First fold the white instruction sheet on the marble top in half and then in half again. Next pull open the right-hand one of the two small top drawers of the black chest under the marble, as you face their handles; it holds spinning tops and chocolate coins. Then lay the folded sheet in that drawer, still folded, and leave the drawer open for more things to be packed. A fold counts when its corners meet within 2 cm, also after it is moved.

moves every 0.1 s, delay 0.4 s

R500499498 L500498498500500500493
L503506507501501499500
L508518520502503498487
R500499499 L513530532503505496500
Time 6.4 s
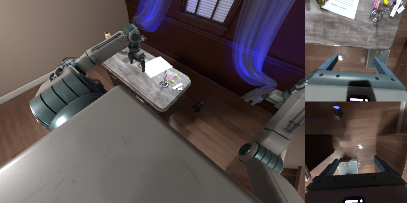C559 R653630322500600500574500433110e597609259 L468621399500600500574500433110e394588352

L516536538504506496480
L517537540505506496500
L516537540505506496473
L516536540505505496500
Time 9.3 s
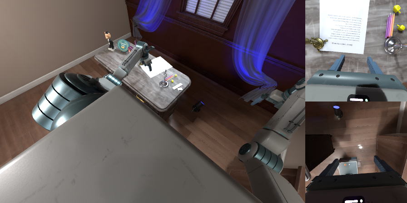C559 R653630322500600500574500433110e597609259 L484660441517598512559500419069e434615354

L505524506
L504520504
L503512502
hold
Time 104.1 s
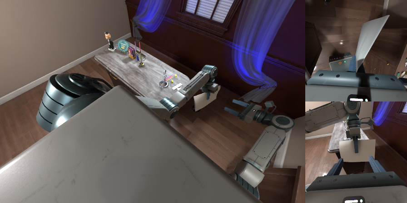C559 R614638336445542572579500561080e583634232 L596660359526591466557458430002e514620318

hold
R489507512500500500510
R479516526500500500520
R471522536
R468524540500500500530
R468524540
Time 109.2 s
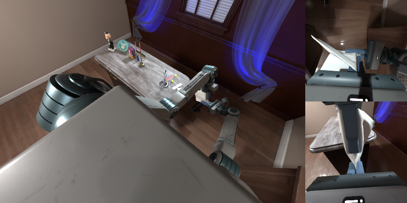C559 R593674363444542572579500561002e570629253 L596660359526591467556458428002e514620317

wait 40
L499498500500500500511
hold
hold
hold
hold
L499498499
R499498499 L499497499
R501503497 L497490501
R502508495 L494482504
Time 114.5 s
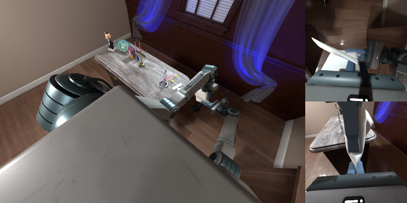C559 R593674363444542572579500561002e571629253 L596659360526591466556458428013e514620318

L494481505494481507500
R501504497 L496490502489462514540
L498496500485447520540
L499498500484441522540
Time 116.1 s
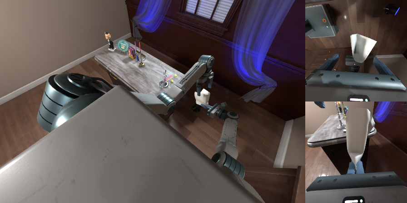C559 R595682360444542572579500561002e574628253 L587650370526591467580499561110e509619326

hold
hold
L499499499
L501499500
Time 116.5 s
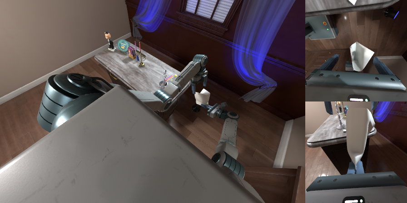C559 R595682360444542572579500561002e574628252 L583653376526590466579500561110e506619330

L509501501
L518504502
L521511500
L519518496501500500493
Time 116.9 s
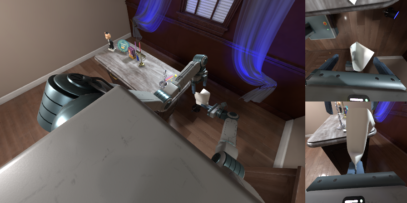C559 R595682360444542572579500561002e574628252 L583653376526590466579500561110e506619330

L512520493
L506518491500500500477
L499511492500500500500
L495505494500500500483
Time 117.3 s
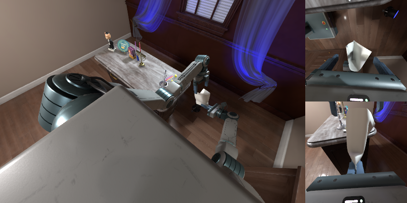C559 R595682360444542572579500561002e574628252 L588655377526590466579500561110e510615331

L493501496
L493500497500500500490
L493500498500500500490
L493500497500500500490
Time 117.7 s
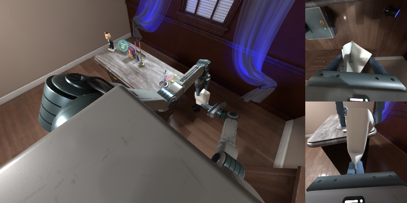C559 R595682360444542572579500561002e574628252 L591662375526591466580500561087e511615330

L493499497500500500490
L493499497500500500490
L493499497500500500490
L493499497500500500490
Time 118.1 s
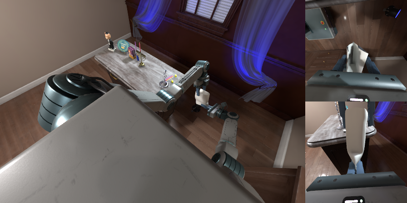C559 R595682360444542572579500561002e574628252 L589662374526591466580500561059e510617328

L495500497500500500490
L497499498500500500490
L498499499500500500490
L499498499500500500490
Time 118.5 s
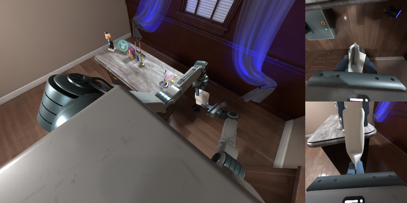C559 R595682360444542572579500561002e574628252 L587662373526591466580500561049e508619327

L499499499500500500490
L499498499500500500490
L499499499500500500490
L499498499500500500490
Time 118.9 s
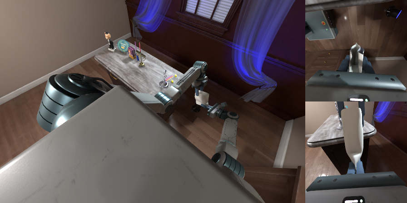C559 R595682360444542572579500561002e574628252 L586663372526591466579500561039e507620327

hold
L500498499501500500490
L500499499501500500490
L500499499500500500495
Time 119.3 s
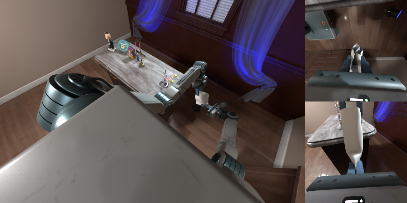C559 R595682360444542572579500561002e574628252 L585663372526591466579500561022e507620327

hold
hold
hold
hold
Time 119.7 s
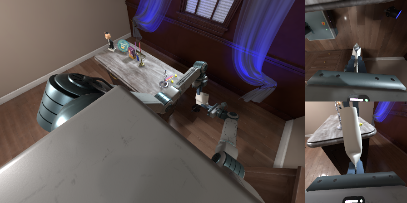C559 R595682360444542572579500561002e574628252 L586663372526591467579500561002e507620327

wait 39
R499498499500500499540
R499498499500500499540
R499498499500500500540
R499498499500500500540
R499498499500500500540
R499498499500500500540
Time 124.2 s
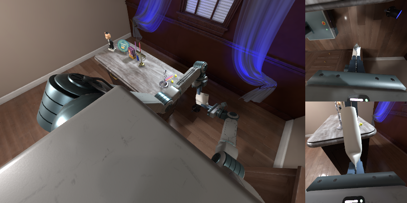C559 R595682360445542572579500561002e574628252 L586663373525591466579500561002e507620327

R499499499500500500533
hold
hold
hold
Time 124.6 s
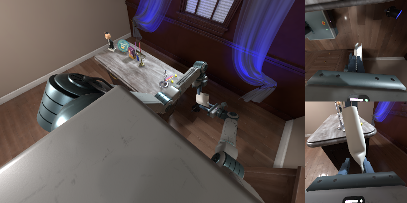C559 R595682360445542572579499561042e574628252 L586663373526591466579500561002e507620327

R497491501
R494479506
R490468510
R489462513
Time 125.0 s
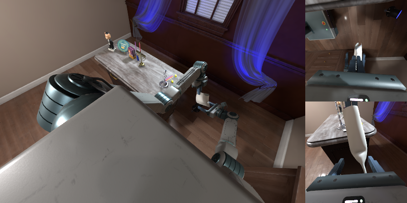C559 R595682360445542572579500561075e574628252 L586663373526591466579500561002e507620327

R488460513
R488460513
R489463512499500500493
R490467511
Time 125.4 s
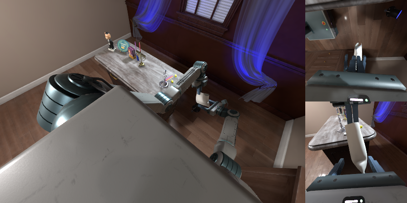C559 R593675363445542572579500561075e571629252 L585663373525591466579500561002e507620327

R493475508
R495484504
hold
hold
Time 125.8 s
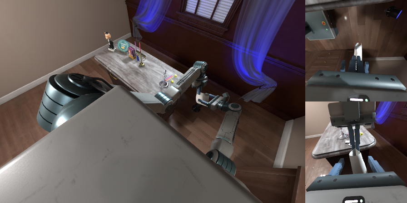C559 R589663367445543571579500561075e567629254 L586663373526591466579500561002e507620327

hold
R500499499
hold
R500499499500500500481
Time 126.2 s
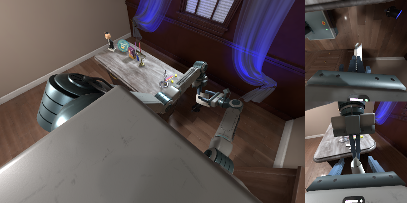C559 R588658369445543571579500561075e565628256 L586663372526591466579500561002e507620327

hold
hold
R499498499501500500482
hold
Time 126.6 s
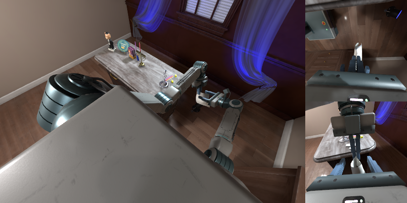C559 R588658369445543571579500561058e565628256 L586663373526591466579500561002e507620327

hold
hold
hold
hold
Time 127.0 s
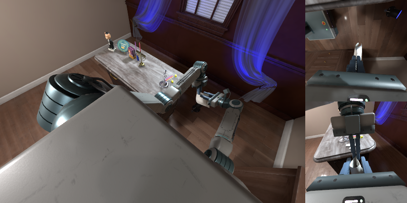C559 R588658369445543571579500561031e565628256 L586663373526591466579500561002e507620327

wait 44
R500499499500500500490
R500499499500500500490
R500499499500500500490
R499498499500500500490
R499498499500500500490
hold
hold
hold
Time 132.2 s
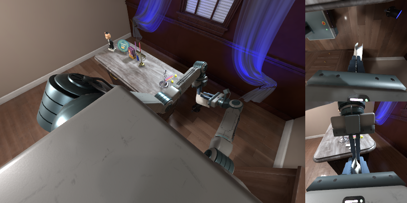C559 R588658369445543572579500561021e565628256 L586663373526591466579500561002e507620327

hold
hold
R499499499500500500494
R499499499500500500494
hold
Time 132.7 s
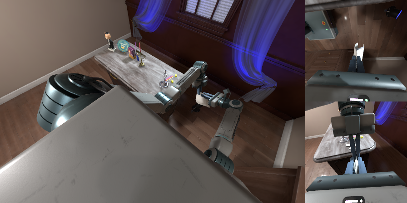C559 R588658369445543572579500561012e565628256 L586663373526591466579500561002e507620327

hold
hold
hold
hold
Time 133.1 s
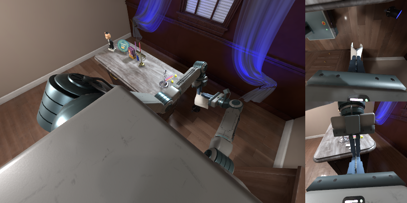C559 R588658369445543572579500561003e565628256 L586663373525591466579500561002e507620327

hold
hold
hold
hold
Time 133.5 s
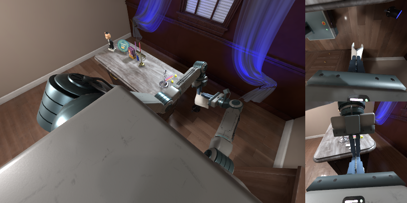C559 R588658369445543572579500561003e565628256 L586663373525591466579500561002e507620327

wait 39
R499498499500500500540
R499498499500500500540
R499498499500500500540
R499499499500500500540
R500499499500500500540
R500499499500500500529
hold
hold
R501506496
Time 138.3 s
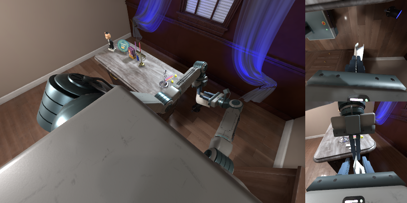C559 R588658369445543571579500561038e565628256 L586663373526591466579500561002e507620327

R505519491
R509531486
R511537484
R510531486
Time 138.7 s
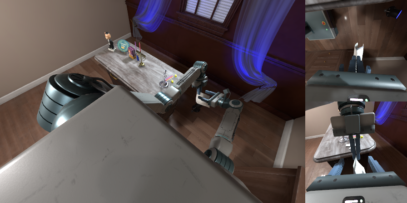C559 R588658369445543571579500561075e565628256 L586663372526591466579500561002e507620327

R506519491
hold
R499501498
R499499499500500499478
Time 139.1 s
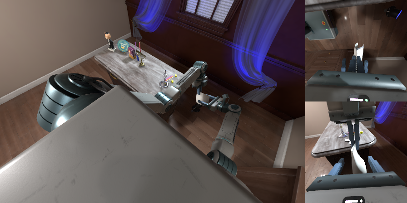C559 R591668365445543571579500561075e568629254 L586663373526591466579500561002e507620327

hold
hold
hold
hold
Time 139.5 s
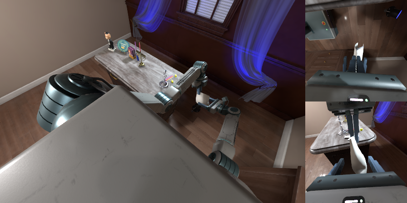C559 R592672364445543571579500561075e570629253 L585663373525591466579500561002e507620327

hold
R499499499500500500479
hold
hold
hold
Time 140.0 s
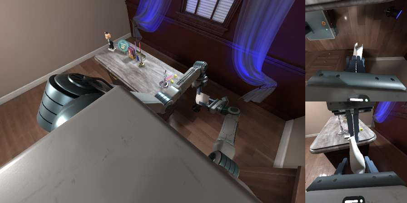C559 R592672364445543571579500561053e570629253 L586663373525591466579500561002e507620327

R499498498500500500490
R499498498500500500490
R499498499500500500490
hold
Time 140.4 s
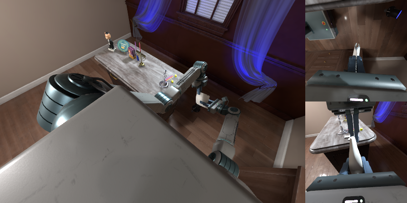C559 R592672364445543571579500561033e570629253 L586663373525591466579500561002e507620327

R499498499500500500497
hold
R499499499500500500495
R499499499500500500495
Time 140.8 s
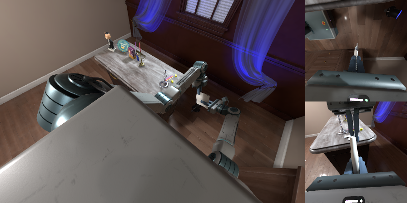C559 R592672364445543571579500561014e569629253 L586663373525591466579500561002e507620327

hold
hold
hold
hold
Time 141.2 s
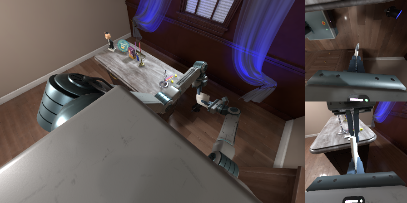C559 R592672364445543571579500561002e569629253 L586663373526591466579500561002e507620327

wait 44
R500498499500500500540
R500498499500500500540
R500498499500500500540
R499498499500500500540
R499499499500500500540
R499499499500500500532
hold
hold
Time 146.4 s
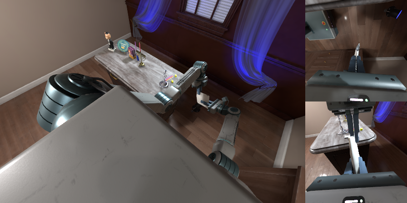C559 R592672364445543571579500561025e570629253 L586663373526591466579500561002e507620327

hold
hold
R501505497
R504516492
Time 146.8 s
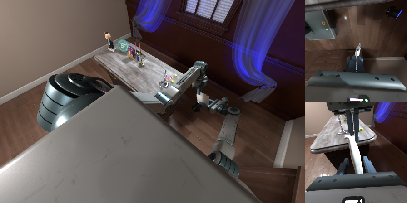C559 R592672364445543571579500561057e570629253 L586663373526591466579500561002e507620327

R507524489500500500492
R508525489
R506518491
R503509495
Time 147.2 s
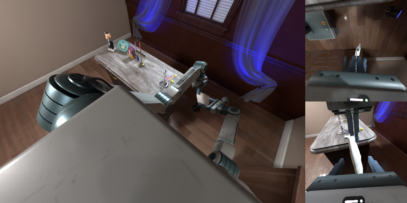C559 R592672364445543571579500561075e570629253 L586663373526591466579500561002e507620327

hold
hold
R499499499500500500482
hold
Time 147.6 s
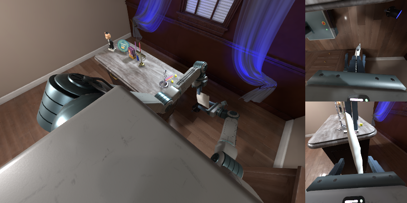C559 R594681361444543571579500561075e573628252 L585663373525591466579500561002e507620327

hold
R499498499
R499498499501500499482
hold
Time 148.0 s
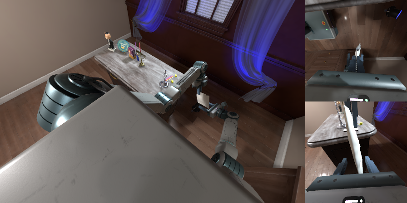C559 R595682360445543571579500561057e574628252 L586663373526591466579500561002e507620327

hold
R499498499500500500500
R499498499500500500481
hold
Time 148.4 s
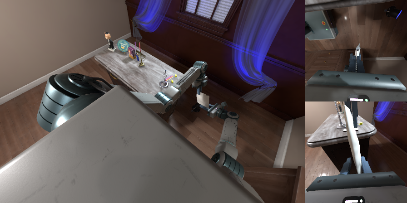C559 R595682360445543571579500561031e574628252 L586663373525591466579500561002e507620327

hold
hold
R499498499500500500488
hold
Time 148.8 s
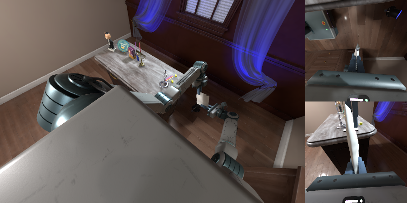C559 R595682360445543572579500561012e573628252 L586663373526591466579500561002e507620327

hold
hold
hold
hold
R500499499500500500540
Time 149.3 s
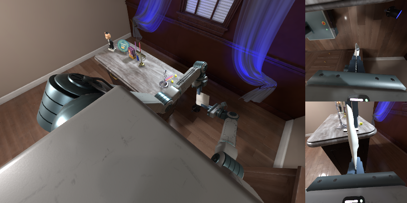C559 R595682360445543572579500561002e573628252 L586663373526591466579500561002e507620327

R500499499500500500540
R500498499500500500540
R499498499500500500540
R499498499500500500521
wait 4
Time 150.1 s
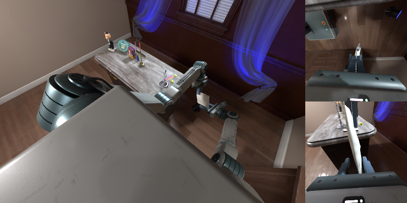C559 R595682360445543572579500561042e574628252 L586663373526591466579500561002e507620327

hold
R509488486 L495493510506499498500
R518477473 L491487520511497497500
R526469462 L488483528516496497500
R527466459 L486480529517496497500
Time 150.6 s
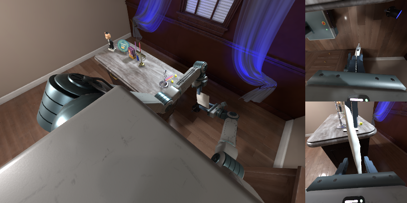C559 R595682360445543571579500561050e574628252 L586663373526591466579500561002e507620327

R528465459 L484479528518496497500
R527467462 L482477528518496497500
R519477473 L478474528519495498500
L474471527521495499500
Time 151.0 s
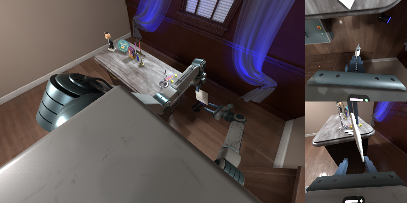C559 R601675352445543572579500561050e574631246 L583659379529593479577490562002e505622326

L471468527522494499500
L469467526522494499500
L468465525522494499500
L468465524522495499500
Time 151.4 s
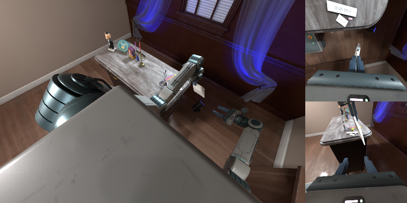C559 R610665341445543572579500561050e577635236 L577652389532595501574475563002e500625326

L468464524523495500500
L467464525523495500500
L468463525523494499500
L467463524523494499500
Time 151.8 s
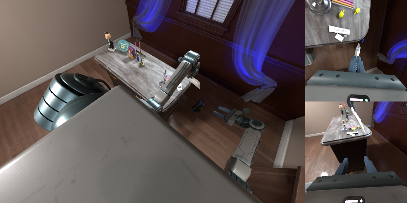C559 R610665340445543571579500561050e578635235 L567641398532591527569458559002e494629323

L467463523523494499500
L466463522522495500500
L466464518522495501500
L465466513522495503500
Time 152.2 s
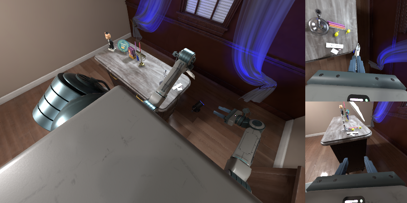C559 R610665340445543571579500561050e578635235 L556629407530580552566443550002e488633322

L464468507521495506500
L463470502521495508500
L462471499520495510500
L461473496520495511500
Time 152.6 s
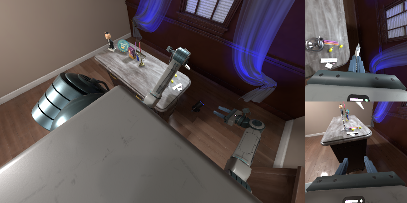C559 R610665340445543571579500561050e578635235 L544617414526564572563432537002e481635321

L461473495520495511500
L461473494520496511500
L461473493520496511500
L461472493520495511500
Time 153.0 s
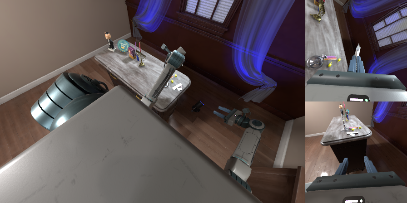C559 R610665340445543571579500561050e578635235 L532607415516547587568431524002e475638318

L461472493520495511500
L462473493520495511500
L463476492520495511500
L465481491520495511500
